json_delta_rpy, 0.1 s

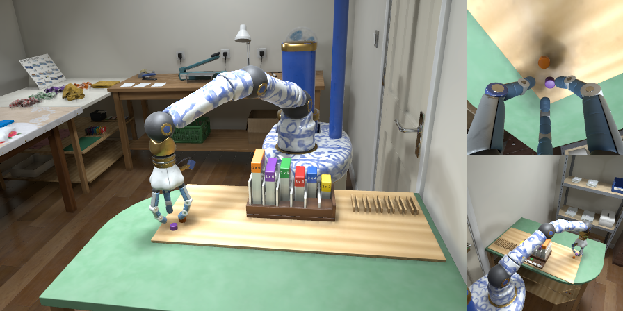R 596 -317 51, 0 0 -100, 87 49 0, 37, tips 0 -26 147, 23 13 147, -23 13 147. Base. Camera 1473 51 596, -91 -19 -38, -18 98 -5

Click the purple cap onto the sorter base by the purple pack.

{"arm": {"position": {"x": 0.1, "y": -0.5, "z": -7.5}}}
